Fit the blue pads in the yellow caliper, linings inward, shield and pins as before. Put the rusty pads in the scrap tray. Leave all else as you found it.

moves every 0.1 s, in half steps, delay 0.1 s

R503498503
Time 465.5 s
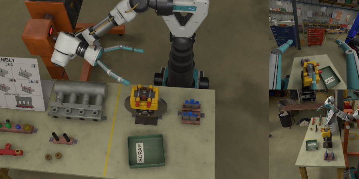C558 R473785445588533467455541421175t500404700i583548700m417548700e404830525

R505498502504502500500t500506500i495497500m505497500
R506498499511506504500t500512500i490494500m510494500
R508500499519512507500t500512500i490494500m510494500
R510500498526516508500t500511500i491495500m509495500
R512502497528518509500t500511500i490495500m510495500
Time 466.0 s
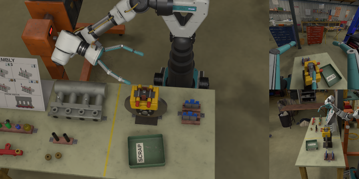C558 R474786444586537465451545426154t500417700i572542700m428542700e403828525

R512502497530520508500t500511500i491495500m509495500
R513504494530520508500t500511500i491495500m509495500
R514504496529522511500t500511500i491494500m509494500
R513504494529522511500t500511500i491494500m509494500
R514504496529522511500t500511500i490494500m510494500
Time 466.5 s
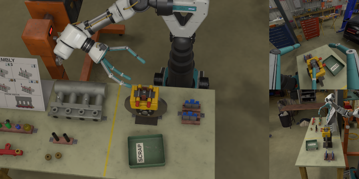C558 R475788443578551463438556445118t500436700i557533700m443533700e398818526

R513504494529522511500t500511500i490495500m510495500
R515504493529522511500t500511500i490495500m510495500
R515504493527522512500t500512500i490494500m510494500
R516506493527522512500t500512500i490494500m510494500
R515506493527522512500t500512500i490494500m510494500
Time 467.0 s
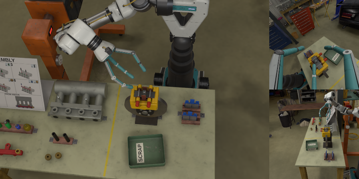C558 R477790441567565464426560469082t500454700i542524700m458524700e396808521

R516506493527522512500t500512500i489494500m511494500
R516508493527524512500t500512500i489494500m511494500
R516508493527524512500t500506500i489494500m511494500
R516508493526524510500t500506500i495497500m505497500
R516508491526524510500i496497500m504497500
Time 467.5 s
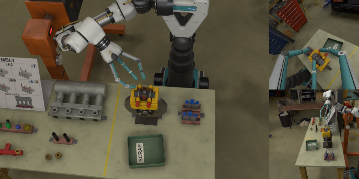C558 R479793440555577468418557495045t500471700i525515700m475515700e399801511

R516510491525524511500t500509498i491494497m509495497
R516510491525526513500t500501500i498499500m502499500e514470463
R516512493525526513500e512460468
R516512491525526513500e507456477
R517512490525526511500t500499500e508452479
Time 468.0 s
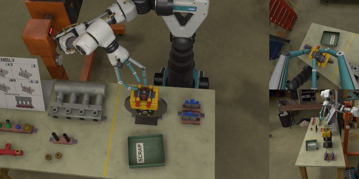C558 R481797438543587475415549521037t500475700i521512700m479512700e402795501

R517512490525526511500e509450481
R517512490525526511500e511452480
R515512489525526511500e512452482
R515514489525526511500e513454481
R515514489524528509500e518460477
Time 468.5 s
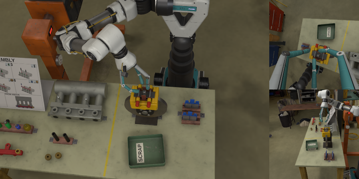C558 R483800436532593485418536545038t500475700i522513700m478513700e405784495

R517516488524528509500e521468473
R517516488524528509500e520468476
R517516488524528509500e521464478
R515516489522528510500e520464480
R515516489522528510500e521466479
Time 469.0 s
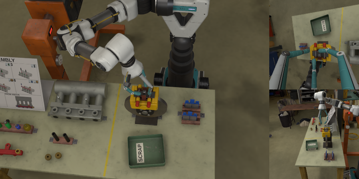C558 R485804434524597496428520566038t500475700i522513700m478513700e410775490

R517518488522528510500e521472479
R517518488524528509500e523474479
R517518488523528507500e523478479
R514518487523528507500
R514520487523528507500e526488475
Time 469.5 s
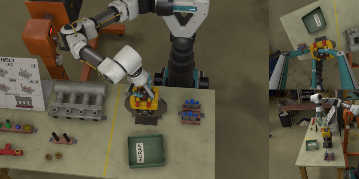C558 R488809432518598509442503581038t500475700i522513700m478513700e415768484

R514522487523530507500e525484478
R516526486520530506500e523488479
R513530490516524506500
R510532493512516503500
R505526498
